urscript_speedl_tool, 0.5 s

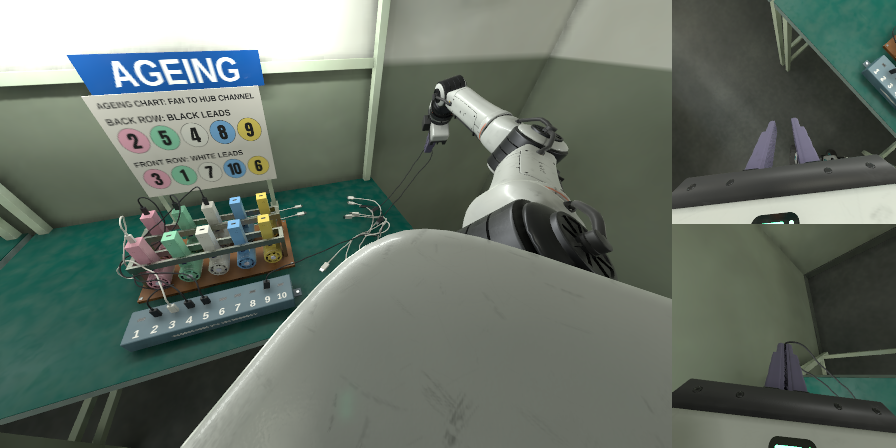R 340 346 801, 18 82 54, -7 56 -82, 2. L -430 290 -166, -24 97 7, 29 0 96, 28. Base. Head -59 42. Camera 560, 0 67 74, 100 0 0

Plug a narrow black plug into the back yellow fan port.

speedl(in_tool([-0.088, 0.048, -0.160, -0.03, -0.19, 0.05]), a=5) # right
rq_move(255) # right
speedl(in_tool([-0.037, 0.271, 0.056, -0.20, -0.04, 0.81]), a=5) # left
rq_move(199) # left
set_base([0.000, 0.000, 0.000])
set_head([0.00, 0.00])
